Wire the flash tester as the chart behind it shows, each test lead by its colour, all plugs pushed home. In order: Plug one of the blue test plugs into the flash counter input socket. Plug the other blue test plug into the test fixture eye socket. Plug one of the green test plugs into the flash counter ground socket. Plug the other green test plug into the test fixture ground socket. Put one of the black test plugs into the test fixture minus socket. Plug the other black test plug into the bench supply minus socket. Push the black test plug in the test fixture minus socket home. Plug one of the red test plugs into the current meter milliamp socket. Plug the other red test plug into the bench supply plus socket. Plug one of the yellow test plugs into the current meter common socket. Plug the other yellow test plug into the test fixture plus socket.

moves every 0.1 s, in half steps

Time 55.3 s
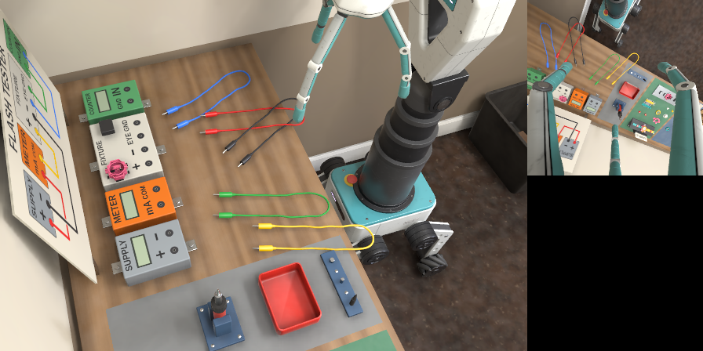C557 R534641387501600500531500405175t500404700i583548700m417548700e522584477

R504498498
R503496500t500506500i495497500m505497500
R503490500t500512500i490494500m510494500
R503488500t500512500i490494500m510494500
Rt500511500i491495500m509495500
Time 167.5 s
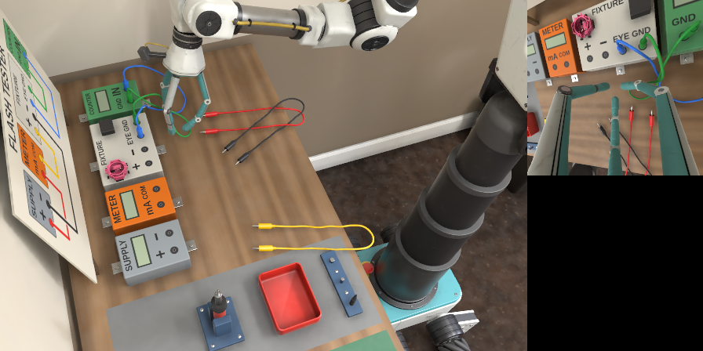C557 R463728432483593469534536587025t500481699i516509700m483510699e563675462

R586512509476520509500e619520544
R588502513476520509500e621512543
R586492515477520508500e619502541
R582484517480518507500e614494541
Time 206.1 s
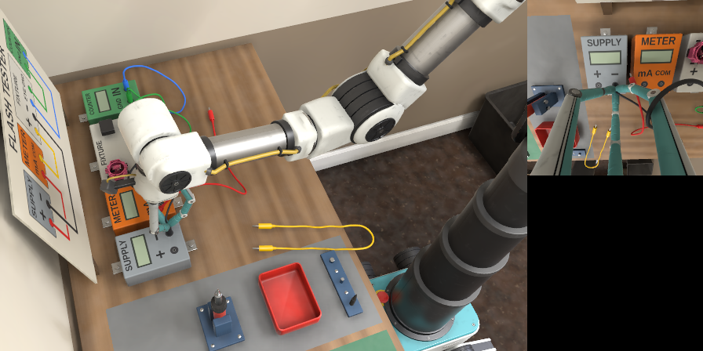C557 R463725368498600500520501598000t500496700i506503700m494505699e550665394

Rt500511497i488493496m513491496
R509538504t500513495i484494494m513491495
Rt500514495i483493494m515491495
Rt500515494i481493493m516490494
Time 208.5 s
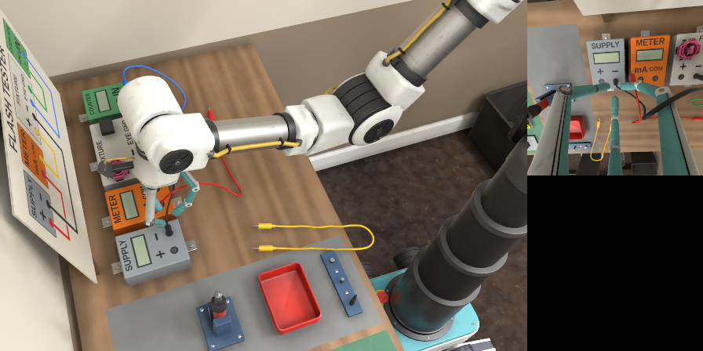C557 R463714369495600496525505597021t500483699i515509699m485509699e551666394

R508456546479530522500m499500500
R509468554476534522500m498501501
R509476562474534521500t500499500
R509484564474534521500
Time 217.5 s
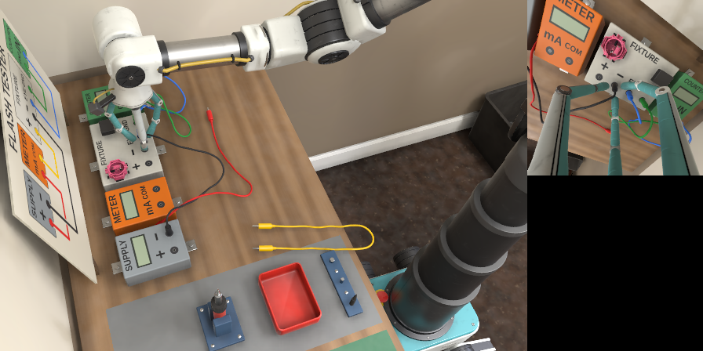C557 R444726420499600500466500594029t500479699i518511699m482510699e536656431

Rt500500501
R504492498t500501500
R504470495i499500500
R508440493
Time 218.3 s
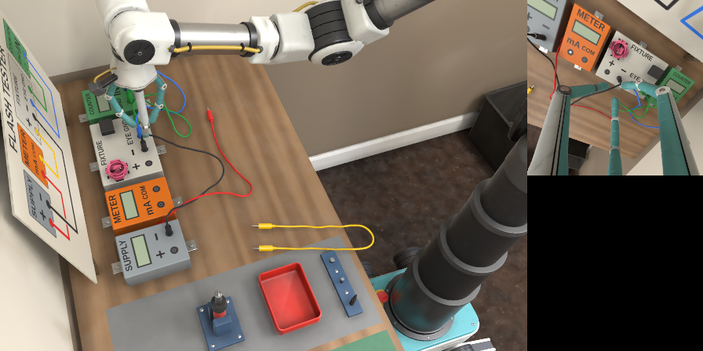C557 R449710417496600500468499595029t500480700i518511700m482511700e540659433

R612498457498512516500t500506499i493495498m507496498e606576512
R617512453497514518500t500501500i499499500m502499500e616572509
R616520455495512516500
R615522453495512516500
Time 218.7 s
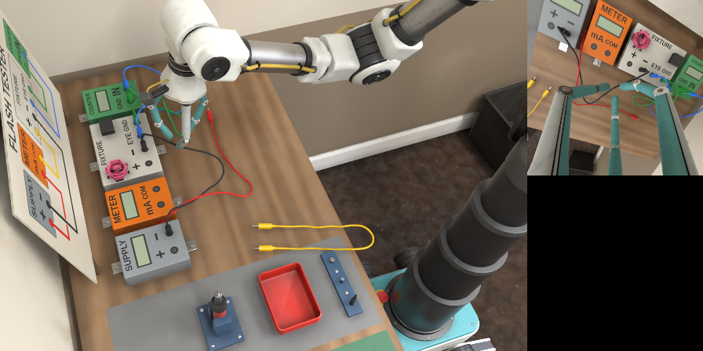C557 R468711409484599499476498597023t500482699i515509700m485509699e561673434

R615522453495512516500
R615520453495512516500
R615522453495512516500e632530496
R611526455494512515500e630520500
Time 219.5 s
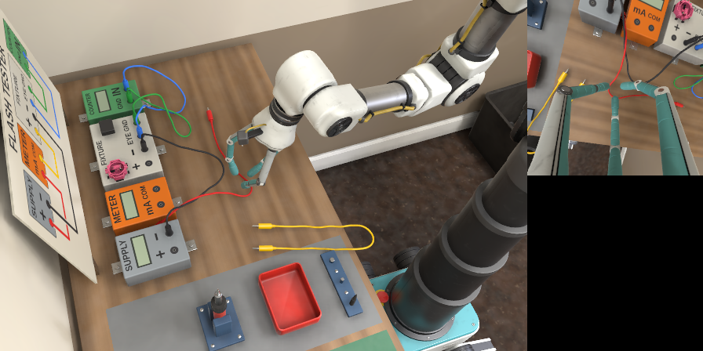C557 R500724396467594496488500599025t500481700i516509700m484509699e603683433

R497538498
hold
hold
hold
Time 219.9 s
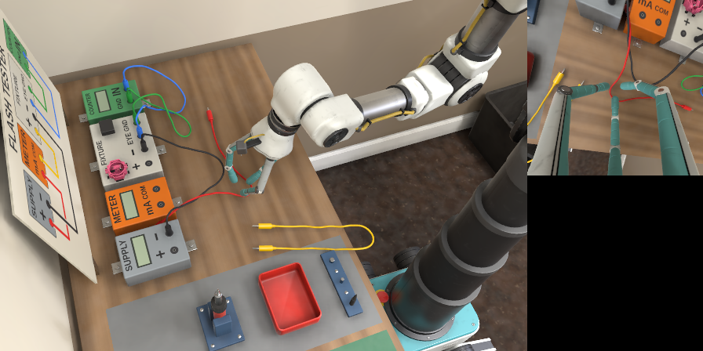C557 R499729396467594496488500599025t500481700i516509700m484509699e604683433

R496512499
R490526500
R488536499
R490536497t500501500i499500500
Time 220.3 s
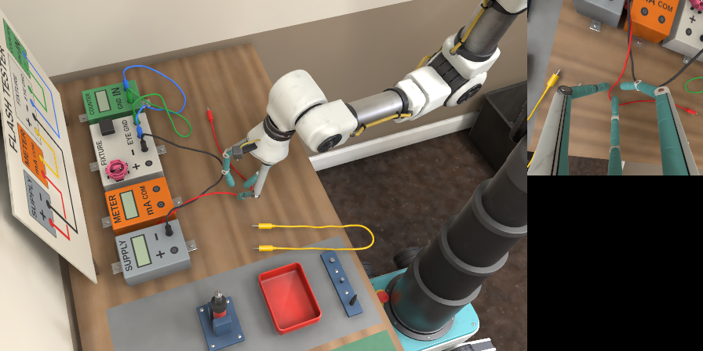C557 R498734396468595496488500599025t500481700i516509700m484509699e603683433

R491528496
R494520495t500503500i497498500m502499500
Rt500503499i495497499m504497499
R501504496t500508497i490494496m510494496
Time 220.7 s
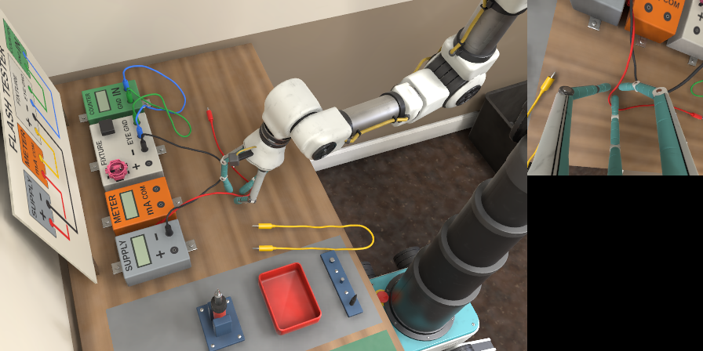C557 R496738395468595496488500599016t500485699i512507699m487507699e603683432

Rt500502499i498499499m502499499
Rt500498501i503502501m497502501
Ri505503502
Rt500502501i498499501m501499501
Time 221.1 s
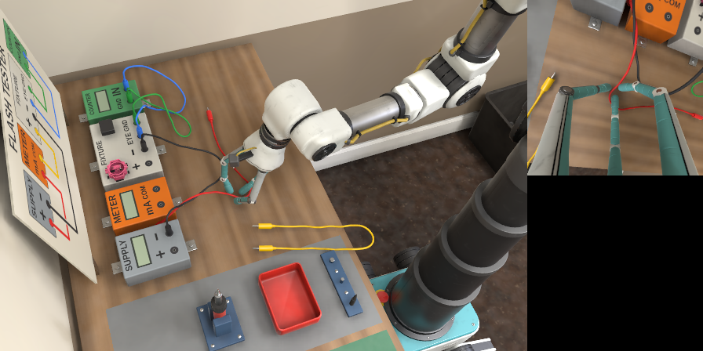C557 R496738395468594496488500599017t500485699i512507699m487508699e603683432

R503496500i497498501
Rt500504500i496498500
Rt500504500i496497500m503498500
Rt500504500i496497500m503498500
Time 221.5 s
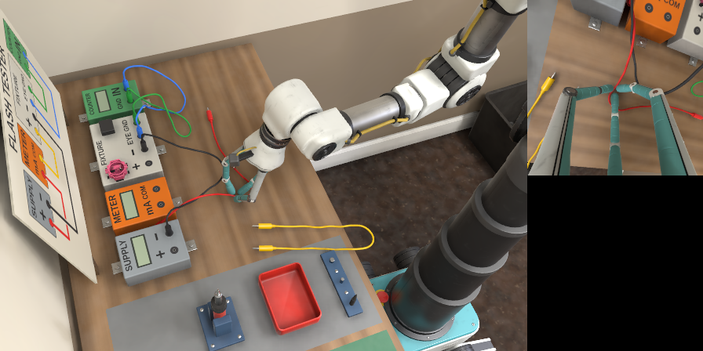C557 R496738395467594496488500599007t500490699i508505700m491505699e603683432

Rt500504500i496497500m504498500
Rt500505500i495497499m504498500
Rt500505500i494496499
Rt500506500i494496499m504498500
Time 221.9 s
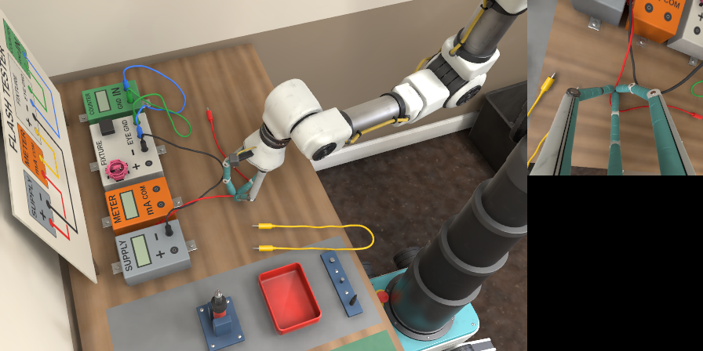C557 R496738395467594496488500599003t500493701i507504701m493504700e603683432

Rt500507499i493496499m505497500
Rt500503498i497498498
Rm507495499
Rt500504498i495496497m504497498
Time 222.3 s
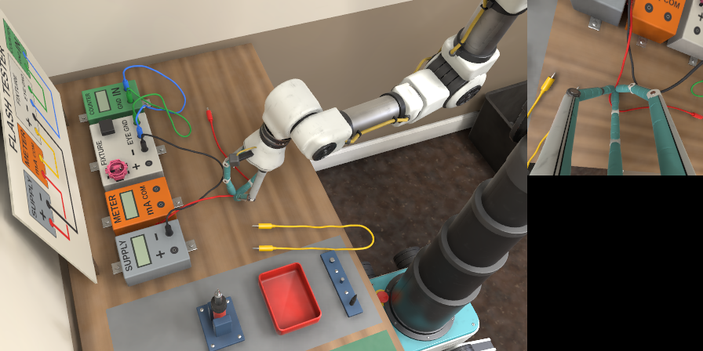C557 R496738395468594496488500599001t500493700i506504701m495503701e603683432

Rt500509497i489493495m509494495
Rt500515495i482489492m515491492
Rt500518493i478487490m519488490
hold
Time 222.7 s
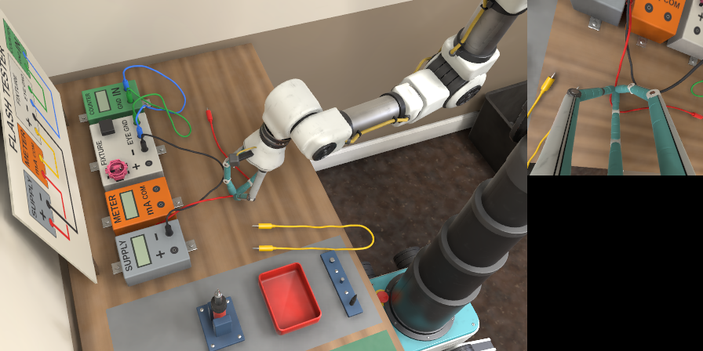C557 R496738395467594496488500599000t500495700i505503700m497503700e603683432

hold
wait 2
R509490502
R515482506
R518476509
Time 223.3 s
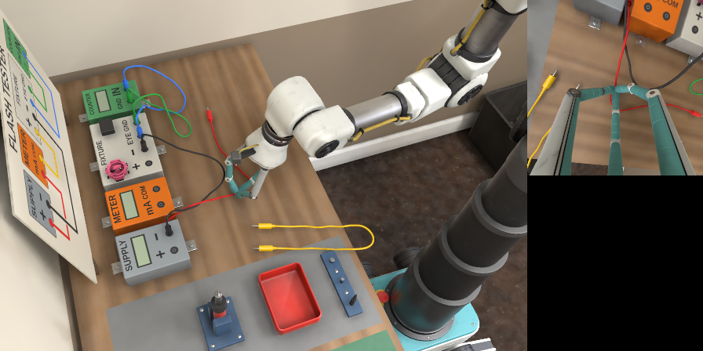C557 R498736396467594496488500599000t500495700i505503700m497503700e604683432

R520474510e511496516
R520474510500502500500e511496516
R518476509
R514484505
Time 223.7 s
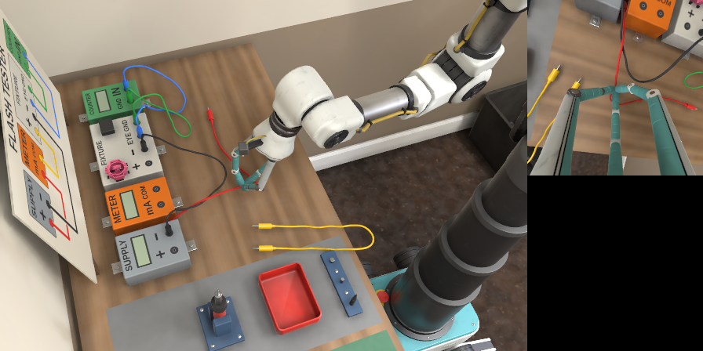C557 R501732398467594496489500599000t500495700i505503700m497503700e606682435

hold
R503496500
hold
hold
R514486505501496498500
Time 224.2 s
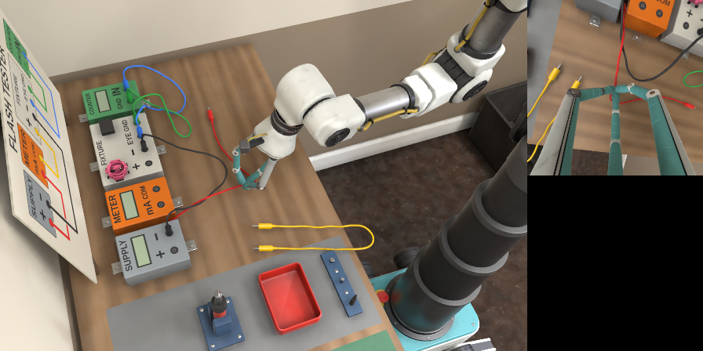C557 R501732398467594496489500599000t500495700i505503700m497503700e606682435

R526474515501492498500
R538462526502488497500
R546458532501486496500
R551460535502486494500
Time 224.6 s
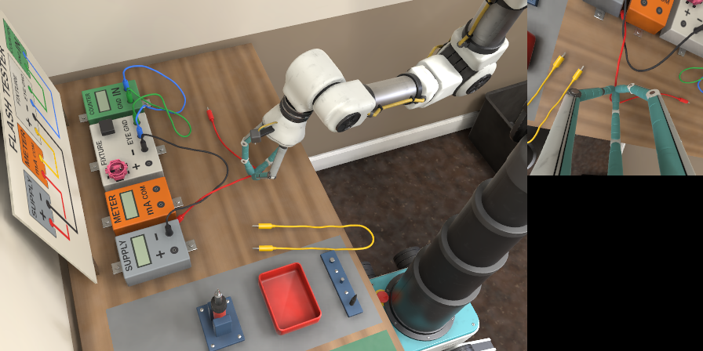C557 R507726402469595495483499598000t500495700i505503700m497503700e610681440

R557468537502484494500e533482552
R559478541504484495500e540478557
R561488543504484495500e547474557
R563496542502486494500e552470554
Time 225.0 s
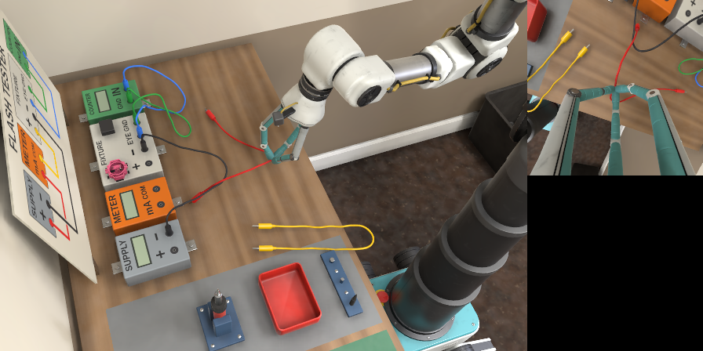C557 R517722410473596494473499596000t500495700i505503700m497503700e617677449

R562502541502486494500
R562510541502484494500
R559516541501484496500
R557526540501484496500
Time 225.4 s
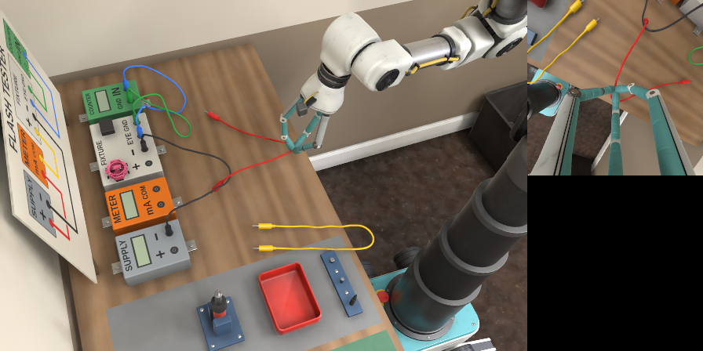C557 R529724417477597492463499593000t500495700i505503700m497503700e627671458

R554534538502484497500
R550544533504486495500e546460539
R544550528501486496500e538464536
R536550525501486496500
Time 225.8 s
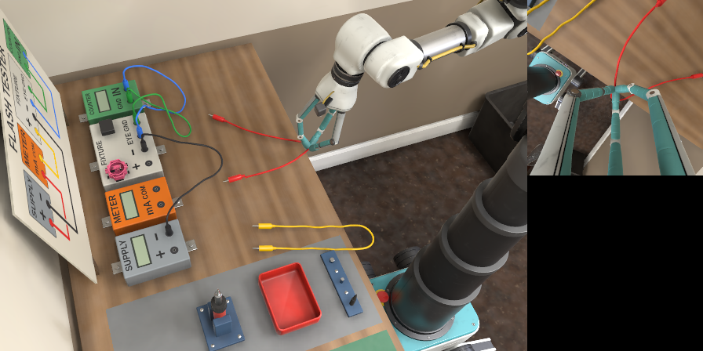C557 R538731424480598491455499589000t500495700i505503700m497503700e636664465

R530548523501486496500
R525542516501488498500
R520534513501492498500
R514520508
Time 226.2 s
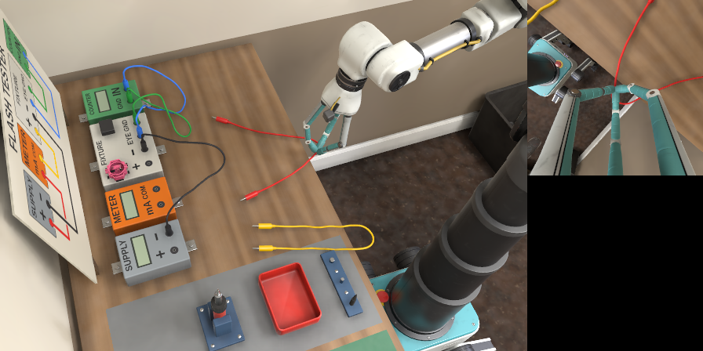C557 R543740428483598490448500585000t500495700i505503700m497503700e640660468

R506508502500498500500
R501500498
hold
hold
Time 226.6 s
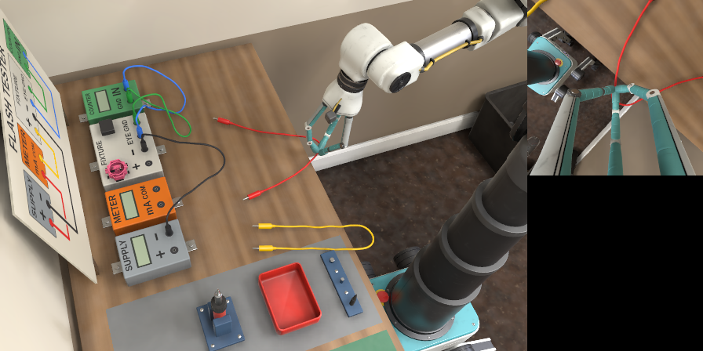C557 R544741428483598489447500585000t500495700i505503700m497503700e641660468

hold
hold
R498500499
hold
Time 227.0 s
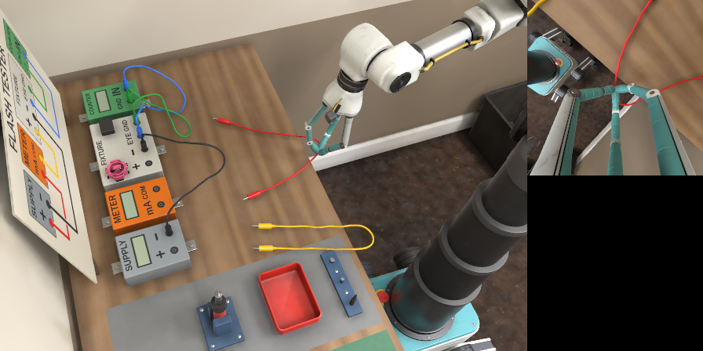C557 R544741428483598490447500585000t500495700i505503700m497503700e641660468

hold
R500498497
hold
hold
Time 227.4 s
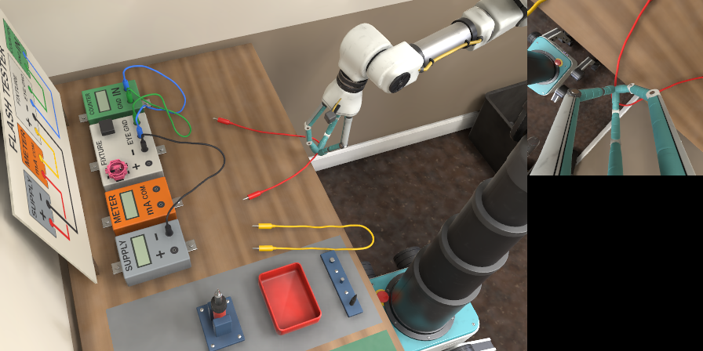C557 R544741428483598490447500585000t500495700i505503700m497503700e640660468

Rt500527488i467481481m530481482
Rt500533484i460477475m537477476
Rt500522489i471483483m526483484
Rt500500497i494497495m503496495
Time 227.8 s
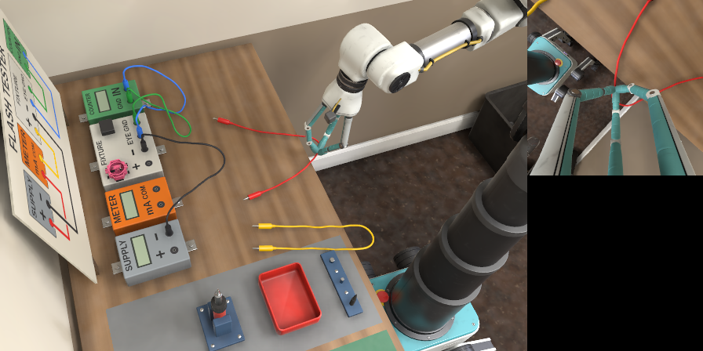C557 R544741428483598490447500585000t500495699i505503700m497504699e640660468

Rt500486500i511506499m487506500
Rt500484501i514509500m484508501
Rt500486502i513509502m486508502
Rt500496501i505503501m495503501
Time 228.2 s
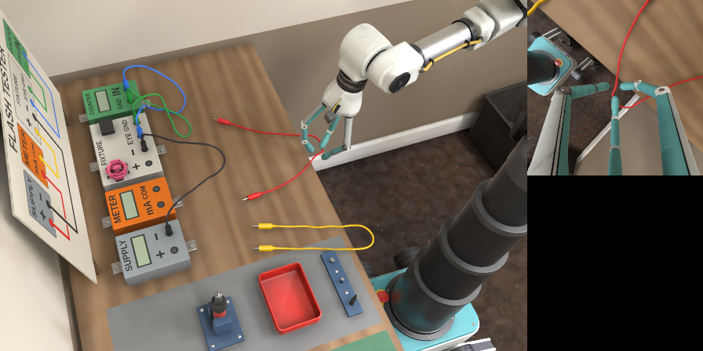C557 R544741428483598490447500585028t500479700i517510699m483510699e640660468

Rm499500500
R500494497t500503500i498499500m502499500
R501470496t500508497i490494497m510494497
R502442494t500502500i499499500m502499500
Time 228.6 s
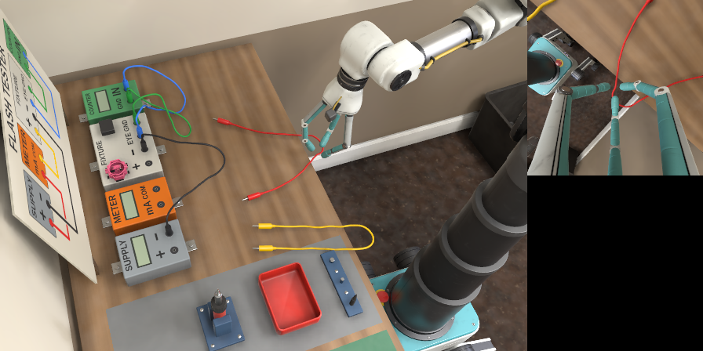C557 R544738428483598489447500585017t500484698i512507698m487507698e640660468

R504424495e493486522
R502422497t500497501
R501440498
R500462497
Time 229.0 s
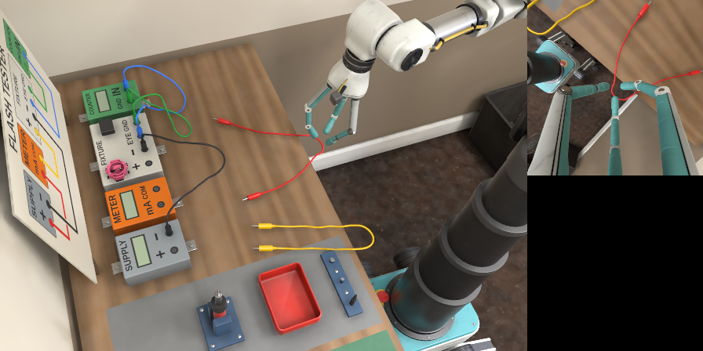C557 R544726428483598490447500585025t500481699i516509699m484509699e640658471

R500478497m499500500
R500484497
R500484497e500504493
R500484497e504510481
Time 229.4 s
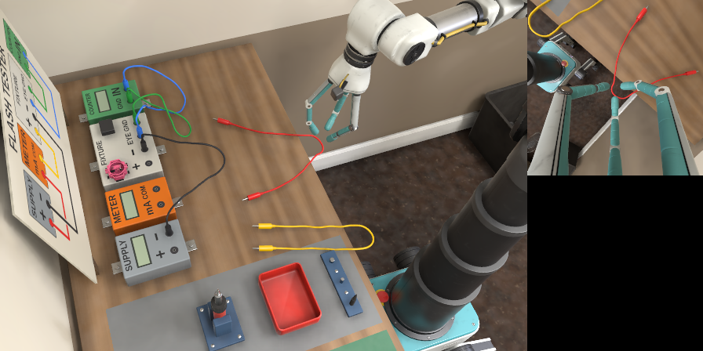C557 R544723428483598489447500585025t500481699i516509699m483509699e639658471

R497482500e508520466
R484476508504500505500e517554400
R479476512505500506500e519586317
R496482502502500501500e508594252
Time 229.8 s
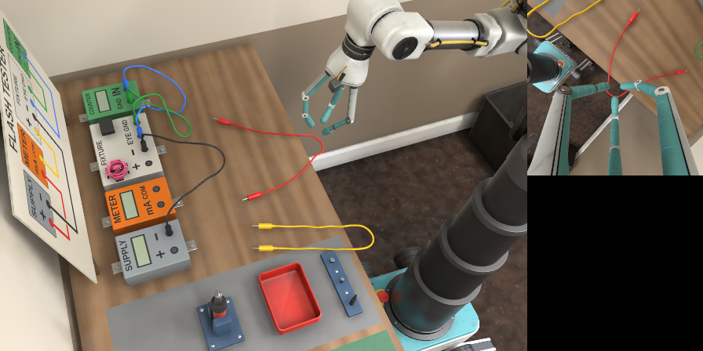C557 R541719430480598491447497585025t500481699i516509699m483509699e643667454

R518492486499500494500e492566270
R520498483e489532354
R512500491501500496500
hold
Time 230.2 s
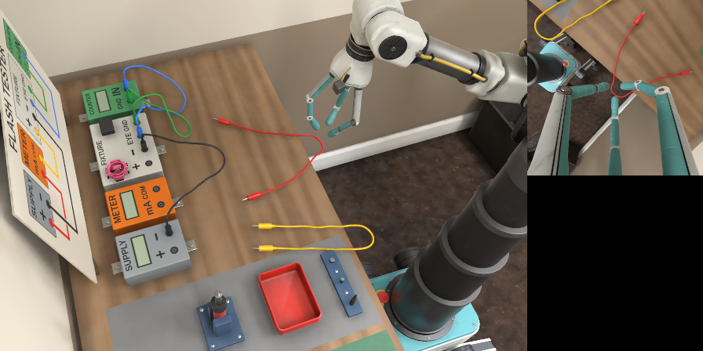C557 R544718427483598490447500585025t500481699i516509699m483509699e642675424

hold
hold
hold
hold
R500498497500498500500
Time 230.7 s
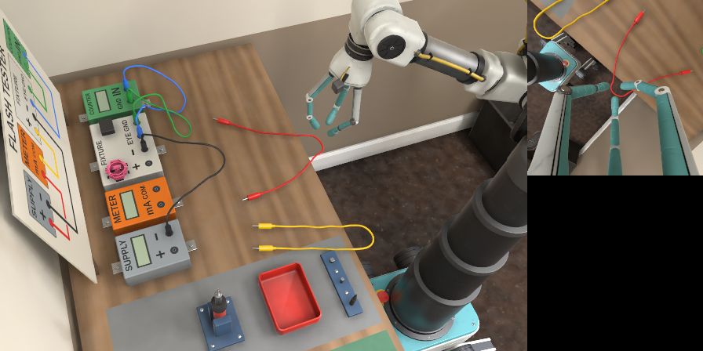C557 R544719428483598490447500585025t500481699i516509699m483509699e642675424

R498498499502494501500
R494500501505488504500e497500508
R489500504506480505500e496500512
R485500506511472506500e492502517
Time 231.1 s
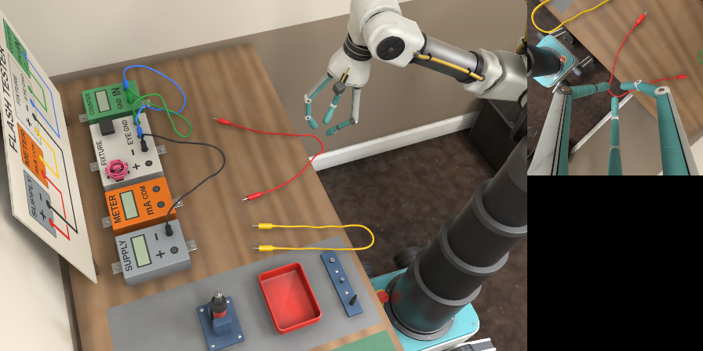C557 R542719429482598491440497580025t500481699i516509699m483509699e642675425

R481500508514464508500e492500524
R477502510517456508500e491500528
R475502514518448509500e489500534
R471500516523440510500e487500538
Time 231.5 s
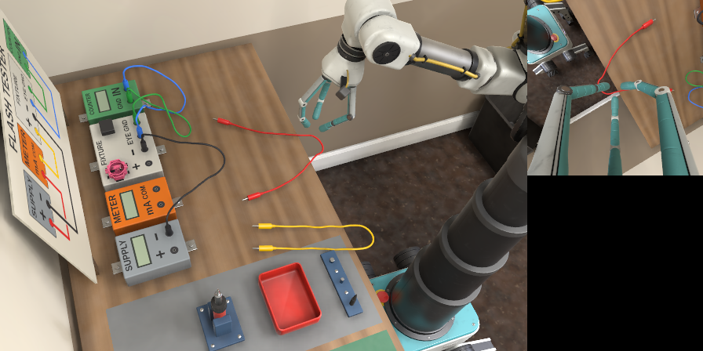C557 R538719431479598496420486558025t500481699i516509699m483509699e640676430

R467500518524434511500e487500540
R462500517527428510500e485498544
R460500517530424510500e484496548
R458500519536418509500e482494551
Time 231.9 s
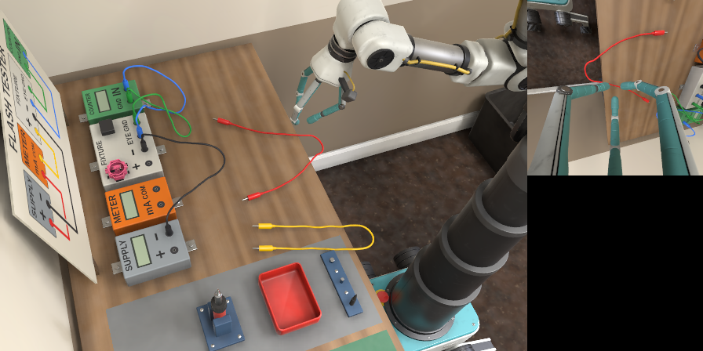C557 R530720435474596502404473512025t500481699i516509699m483509699e637675437

R458500519538414509500e481492553
R456498519540410507500e481490553
R455498517544408505500e478488553
R454496518546406505500e477488555
